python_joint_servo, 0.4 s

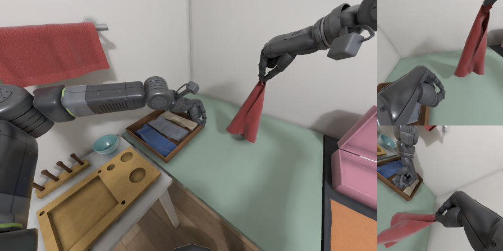R joints 117 42 -71 91 93 -67 -11, 592 -126 1110, 39 2 -92, 48 85 23, 0, tips 14 42 125, 18 51 126, 6 45 63, -10 43 56, -22 42 51. L joints 118 42 -103 105 83 -42 67, 555 48 937, -7 -47 -88, -98 21 -3, 0, tips 16 -40 121, 17 -54 122, 7 -44 73, -10 -40 65, -21 -39 58. Torso joints 174. Base. Head 12 32. Camera 171 18 1261, 73 17 -66, 20 -98 -4
right.servo_j([2.034, 0.733, -1.248, 1.580, 1.616, -1.162, -0.196])
right.gripper.move(0.000)
right.move_thumb(0.014, 0.042, 0.125)
right.move_index(0.018, 0.051, 0.126)
right.move_middle(0.006, 0.045, 0.063)
right.move_ring(-0.010, 0.043, 0.056)
right.move_little(-0.022, 0.042, 0.051)
left.servo_j([2.055, 0.739, -1.796, 1.840, 1.447, -0.731, 1.174])
left.gripper.move(0.000)
left.move_thumb(0.016, -0.040, 0.121)
left.move_index(0.017, -0.054, 0.122)
left.move_middle(0.007, -0.044, 0.073)
left.move_ring(-0.010, -0.040, 0.065)
left.move_little(-0.021, -0.039, 0.058)
torso.move(0.174)
base.move(0.000, 0.000, 0.000)
head.move(0.202, 0.550)

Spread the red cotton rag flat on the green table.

right.move_thumb(0.017, 0.065, 0.116)
right.move_index(0.021, 0.029, 0.115)
right.move_ring(-0.011, 0.043, 0.056)
right.move_little(-0.021, 0.041, 0.052)
left.servo_j([2.071, 0.672, -1.788, 1.997, 1.071, -0.868, 1.814])
left.gripper.move(0.008)
left.move_thumb(0.015, -0.030, 0.124)
left.move_index(0.015, -0.063, 0.125)
left.move_middle(0.006, -0.043, 0.074)
left.move_ring(-0.010, -0.040, 0.066)
left.move_little(-0.021, -0.039, 0.060)
